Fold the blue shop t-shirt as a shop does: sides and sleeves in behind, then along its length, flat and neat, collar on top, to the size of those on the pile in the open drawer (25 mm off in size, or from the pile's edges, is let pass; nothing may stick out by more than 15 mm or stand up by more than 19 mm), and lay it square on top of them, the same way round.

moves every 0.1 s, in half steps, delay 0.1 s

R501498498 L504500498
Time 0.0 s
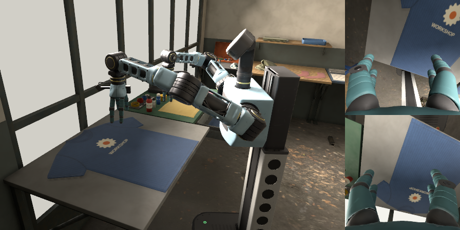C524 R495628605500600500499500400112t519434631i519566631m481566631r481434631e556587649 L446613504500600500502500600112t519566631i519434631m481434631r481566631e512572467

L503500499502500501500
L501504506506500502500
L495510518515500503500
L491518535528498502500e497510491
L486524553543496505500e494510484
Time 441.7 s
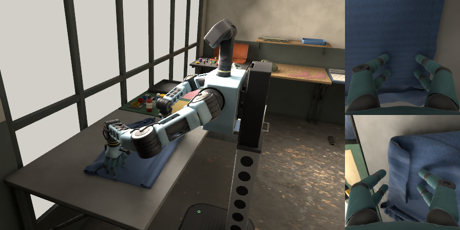C524 R501683615519587546467549419065t519459631i519540631m481541631r481459631e535621651 L435690514500600500463500407052t519534631i519465632m481466631r481534631e479618454

R523502552
R523500552
R523498552
R522496549499500502500
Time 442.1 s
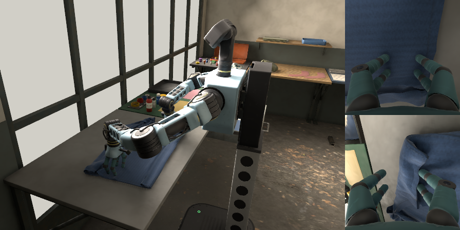C524 R505684623519587546467549419065t519459631i519541631m481541631r481459631e541619656 L435690514500600500463500407052t519534631i519466631m481466631r481534631e479618454

R521494548497500501500 Lm500500501
R521494548496500502500 Li500500501
R522494549493500503500
R522494549493500503500
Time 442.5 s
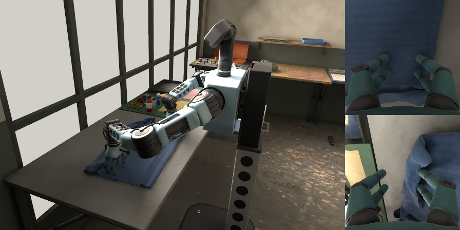C524 R508683631518588544467547418065t519459631i519541631m481541631r481459631e549617661 L435690514500600500463500407052t519534631i519466631m481466632r481534631e479618454

R522492549491500503500
R522492546491500503500
R522496546491500503500 Lm500500499
R521498543491500503500
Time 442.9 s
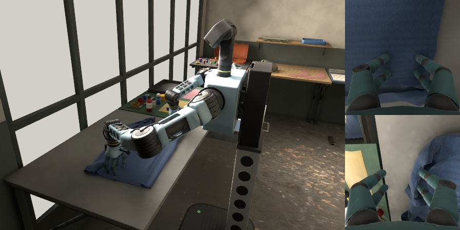C524 R511682639516591539466542416065t519459631i519541631m481541631r481459631e558613665 L435690514500600500463500407052t519534631i519466631m481466632r481534631e479618454

R520502542491500503500
R519504540492500504500 Li500500499
R519508537492500504500 Lr500501500
R516508533492500504500
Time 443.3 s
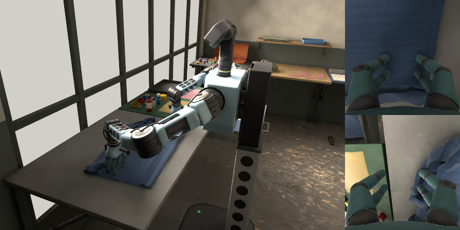C524 R514683645514593535465537414065t519459631i519541631m481541631r481459631e567611667 L435690514500600500463500407052t519534631i519466631m481466631r481534631e479618454

R515508532
R513506531495500504500
R514506529496502502500 Li500500501
R514506526496500502500
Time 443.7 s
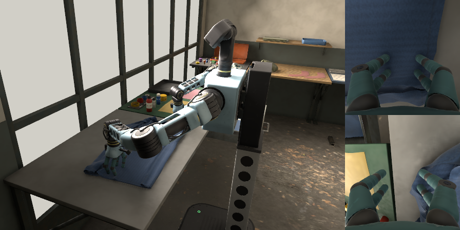C524 R516684650513594531465534413065t519459631i519541631m481541631r481459631e573609668 L435690514500600500463500407052t519534631i519466631m481466631r481534631e479618454

R513506523496500502500 Lm500499501
R512504522496500502500
R511504519
R510502517497500501500
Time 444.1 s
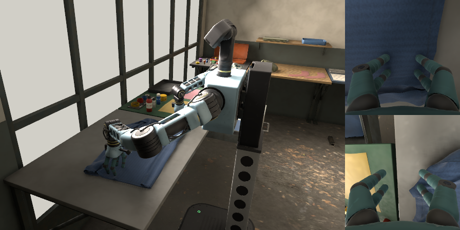C524 R517685653512595529464532412065t519459631i519541631m481541631r481459631e577608668 L435690514500600500463500407052t519534631i519466631m481466631r481534631e479618454

R507502512
Lr500499500
Lr500499500
hold
